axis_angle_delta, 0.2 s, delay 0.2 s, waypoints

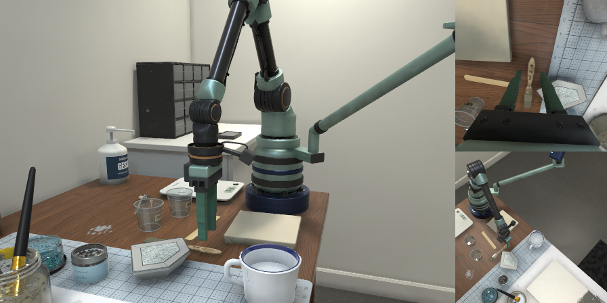R 281 172 50, -1 0 -100, 70 71 -1, 38. Camera 549 801 350, -44 -88 -21, -89 45 0

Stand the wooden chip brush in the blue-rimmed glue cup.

position: 0.0 0.0 -2.0; rotation: 0.03 -0.02 1.00 0.6
